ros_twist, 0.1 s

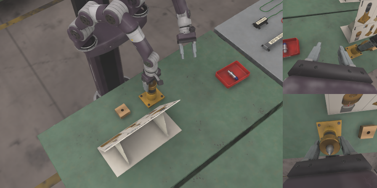R 447 -54 127, -1 0 -100, 1 -100 0, 66. L 488 180 219, 65 -41 -64, -53 -85 0, 56. Base. Camera 1102 -610 1379, -44 32 -84, 65 76 -5

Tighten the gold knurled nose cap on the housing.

right_twist: {linear: {x: 0.000, y: 0.000, z: 0.000}, angular: {x: 0.00, y: 0.00, z: 0.00}}
right_gripper: {position: 0.066}
left_twist: {linear: {x: 0.000, y: 0.000, z: 0.000}, angular: {x: 0.00, y: 0.00, z: 0.00}}
left_gripper: {position: 0.056}
cmd_vel: {linear: {x: 0.000, y: 0.000}, angular: {z: 0.00}}
